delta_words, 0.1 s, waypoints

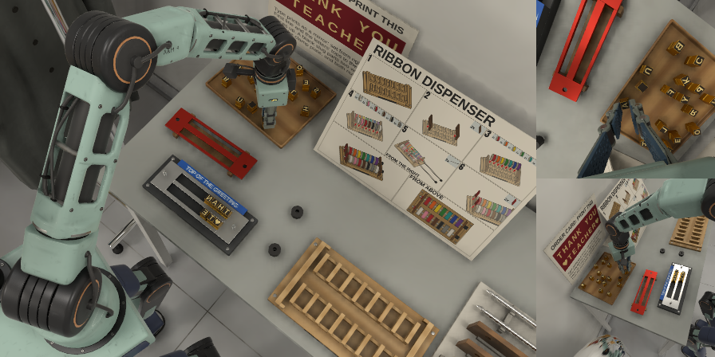R 33 1088 615, 0 100 1, -12 0 99, 18. Camera 1129, 3 92 39, 100 -3 0

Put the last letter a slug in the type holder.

R right 0 tipaway 0 close 10
